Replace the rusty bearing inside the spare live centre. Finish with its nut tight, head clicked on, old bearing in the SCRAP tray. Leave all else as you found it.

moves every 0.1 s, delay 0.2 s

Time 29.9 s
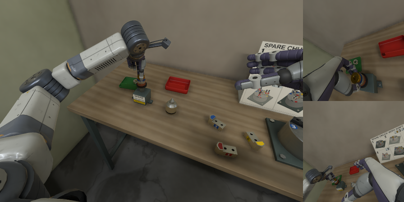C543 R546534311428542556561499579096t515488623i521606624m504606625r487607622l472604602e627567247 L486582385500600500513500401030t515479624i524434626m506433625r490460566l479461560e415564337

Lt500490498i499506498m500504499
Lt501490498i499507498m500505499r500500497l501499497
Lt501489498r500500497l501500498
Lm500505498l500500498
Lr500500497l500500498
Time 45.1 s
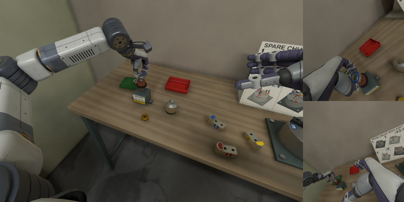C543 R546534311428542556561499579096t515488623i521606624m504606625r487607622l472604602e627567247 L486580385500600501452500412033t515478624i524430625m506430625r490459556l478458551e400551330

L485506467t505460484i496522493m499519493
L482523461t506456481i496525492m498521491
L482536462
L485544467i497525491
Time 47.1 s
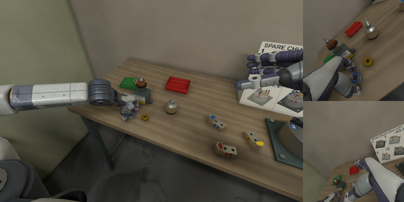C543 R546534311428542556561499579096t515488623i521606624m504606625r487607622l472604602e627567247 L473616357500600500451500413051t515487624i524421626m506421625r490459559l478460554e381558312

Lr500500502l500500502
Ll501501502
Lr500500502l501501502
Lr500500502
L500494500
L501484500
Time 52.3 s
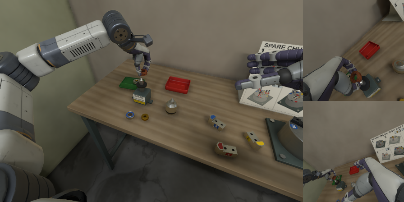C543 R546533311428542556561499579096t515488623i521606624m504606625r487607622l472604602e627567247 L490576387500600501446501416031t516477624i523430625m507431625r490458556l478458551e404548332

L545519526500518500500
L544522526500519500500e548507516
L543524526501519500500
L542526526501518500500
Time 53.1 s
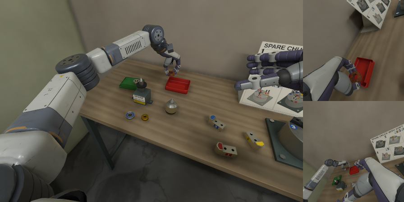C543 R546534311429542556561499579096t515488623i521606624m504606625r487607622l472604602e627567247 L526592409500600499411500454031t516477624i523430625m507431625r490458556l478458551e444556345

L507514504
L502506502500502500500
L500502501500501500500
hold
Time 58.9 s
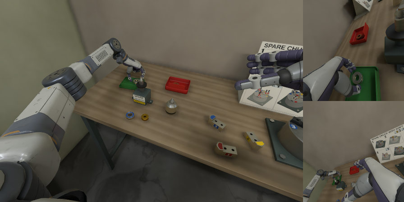C543 R546534311428542556561499579096t515488623i521606624m504606625r487607622l472604602e627567247 L475612424500600500405500468047t515484624i523422626m506422625r490460566l479460559e428565342

hold
Lt500495500i500505500m500505500
hold
Lt500495500i500506500m500505500
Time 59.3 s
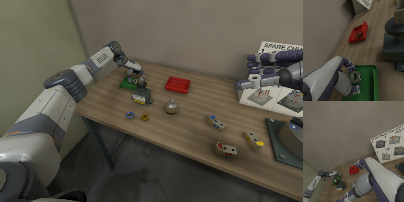C543 R546534311428542556561499579096t515488623i521606624m504606625r487607622l472604602e627567247 L475615424500600500405500468047t515484624i523422626m506422625r490460566l479460559e428566342

Lt500496500i500506500m500505500
Lt500496500i500506500m500505500
Lt500501500i500501500m500505500
Lt501491499i500505499m500503499
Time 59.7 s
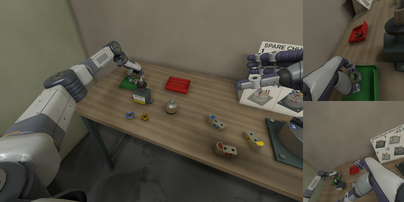C543 R546534311428542556561499579096t515488623i521606624m504606625r487607622l472604602e627567247 L475615424500600500405500468035t515479625i523429626m506429625r490460566l479460559e428566342

Lt502473492i499513496m500510496r500500498l500500498
Lt504457483i498521493m499517492r500500497
Lt505455480i497524492m499520491l501500497
Lt505456480i496526491m499522491r500500497
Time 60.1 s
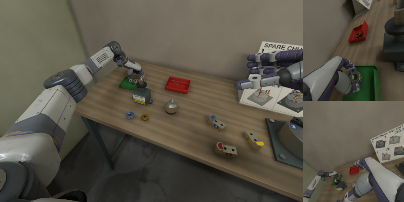C543 R546534311428542556561499579096t515488623i521606624m504606625r487607622l472604602e627567247 L475615424500600500405500468032t515477624i524430626m506431625r490460565l479460558e428566341

Lr500500497l501500498
Li497526491r500500497l500500498
Lr500500497l500500498
hold
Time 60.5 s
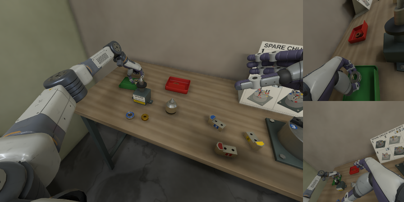C543 R546534311428542556561499579096t515488623i521606624m504606625r487607622l472604602e627567247 L475615424500600500405500468030t515476624i522430626m505431625r490460561l479460556e428566342

Lr500499497l500499498
L500495500
L500487500
L501475497500498500500r499499499l500499498
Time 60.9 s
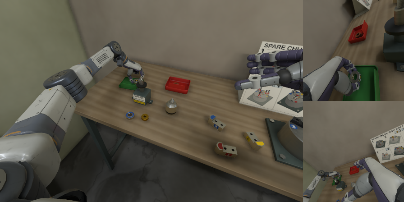C543 R546534311428542556561499579096t515488623i521606624m504606625r487607622l472604602e627567247 L475615424500600500405500468030t515476624i524430626m505431625r491460558l479460553e428566342

L503465491500495500500
L505460482500493500500e470486492
L507459475500492500500r500498499e466483489
L509460469500492500500
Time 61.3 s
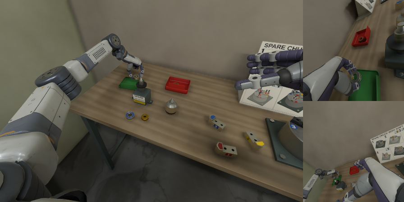C543 R546534311428542556561499579096t515488623i521606624m504606625r487607622l472604602e627567247 L476604421500600500407500464030t515476624i524430626m505431625r490459557l478459551e424563341

L510464465499493500500
L511466462499493500500
L511469460500492500500
L512473459500492499500
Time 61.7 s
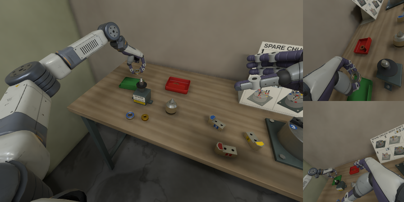C543 R546534311428542556561499579096t515488623i521606624m504606625r487607622l472604602e627567247 L479588408500600500411500454030t515476624i524430626m505431625r490457556l478458551e411557336

L513478458499493499500
L511486464499494500500
L508498474499495500500
L504505485499497500500
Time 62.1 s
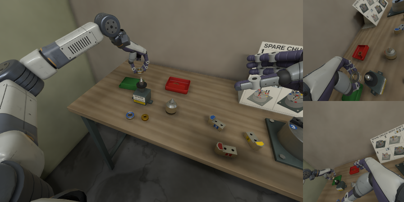C543 R546534311428542556561499579096t515488623i521606624m504606625r487607622l472604602e627568247 L484577391500600501417500445030t515476624i524430626m505431625r490457556l478458551e402554331

L502505494
L501502498
hold
hold
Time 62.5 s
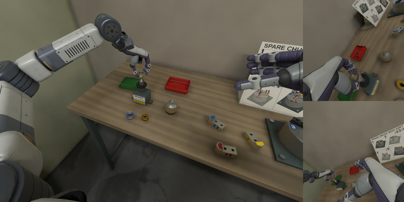C543 R546534311428542556561499579096t515488623i521606624m504606625r487607622l472604602e627567247 L486578385500600500419500441030t515476624i524430626m505431625r490457556l478458551e400554330

L500500500
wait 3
L500504500
L499509500
L499513500
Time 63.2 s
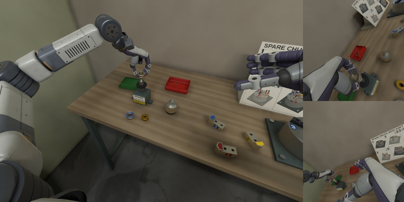C543 R546534311428542556561499579096t515488623i521606624m504606625r487607622l472604602e627567247 L486579385500600500419500441030t515476624i524430626m505431625r490457556l478458551e400554330

L500513500
L500511499500499500500
L500508500500498500500
L500505500500493500500
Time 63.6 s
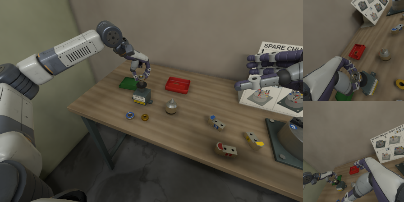C543 R546534311428542556561499579096t515488623i521606624m504606625r487607622l472604602e627567247 L486584385500600500419500441030t515476624i524430626m505431625r490457556l478458551e399556329

L500504500500488500500
L500504500500484500500e497495499
L500505500500483500500e499495499
L500505500500482500500e500498501
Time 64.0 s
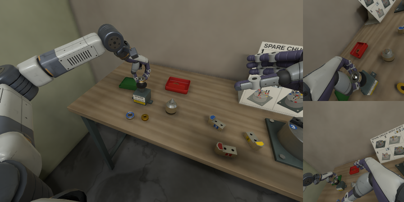C543 R546534311428542556561499579096t515488623i521606624m504606625r487607622l472604602e627567247 L486586385500600500427500432030t515476624i524430626m505431625r490457556l478458551e398556329

L500505500500483500500
L500505500500483500500
L500504500500485500500
L501503500500491501500
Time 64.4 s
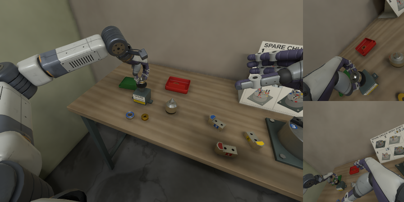C543 R546534311428542556561499579096t515488623i521606624m504606625r487607622l472604602e627567247 L486587385501600500446501416030t515476624i524430626m505431625r490457556l478458551e398554329

hold
L500502500500499500500
hold
hold
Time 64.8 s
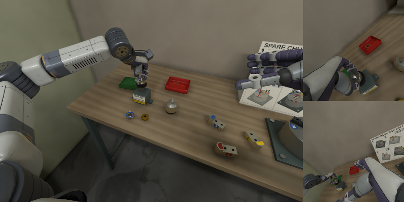C543 R546534311428542556561499579096t515488623i521606624m504606625r487607622l472604602e627567247 L486587385500600501456500410030t515476624i524430626m505431625r490457556l478458551e400554330

hold
L500505500
L500509500
L500512500
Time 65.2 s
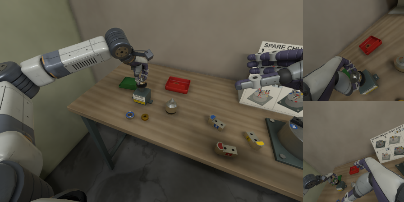C543 R546534311428542556561499579096t515488623i521606624m504606625r487607622l472604602e627567247 L486587385500600501457501410030t515476624i524430626m505431625r490457556l478458551e400554330

L500512500i497527490
L500512500
L500514500
L500515500
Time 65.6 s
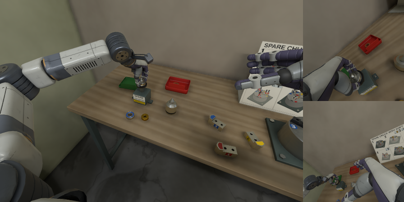C543 R546533311428542556561499579096t515488623i521606624m504606625r487607622l472604602e627567247 L486590385501600501457501410030t515476624i524430626m505431625r490457556l478458551e399555330

Li496525492
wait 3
L500510501
L500506501
L500503501
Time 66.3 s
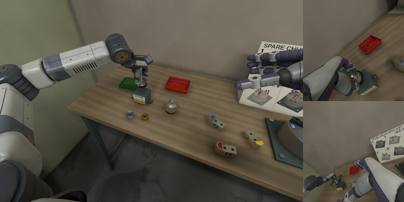C542 R546534311428542556561498579096t515488623i521606624m504606625r487607622l472604602e627567248 L486590386502600502457503410030t513477624i523431625m505431625r490457556l478458551e399556330

L499500500t505465487i499519494m501516493
L500499500499500501500t501487497i500507498m500506498
Lt499501500i500499500m500499500
Lt499503500i499497500m499497500
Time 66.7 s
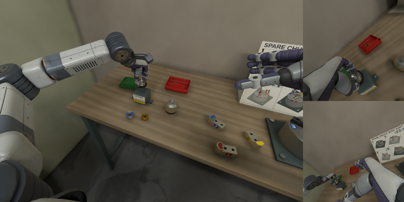C543 R546533311428542556561499579096t515488623i521606624m504606625r487607622l472604602e627567247 L486590385501600501457501410030t514477624i523430626m505431625r490457556l478458551e399556330

Lt500504500i499495500m499495500
Lt501509500i500490500m500490500r500502504l500501504
Lt501506500i500494500m501493500r500501503l500501503
Lt501503500i501498500m502497500r500502507l501502505
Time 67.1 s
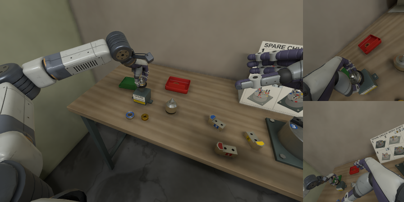C543 R546533311428542556561499579096t515488623i521606624m504606625r487607622l472604602e627567247 L486590385500600500457500410038t513480624i523427626m504428625r490457556l478458551e400555330

Lt501499500r500500504l500500503
Lm501501500r500500504l500500503
Lr500500502l500500503
Lt500499500r500500502l500500502
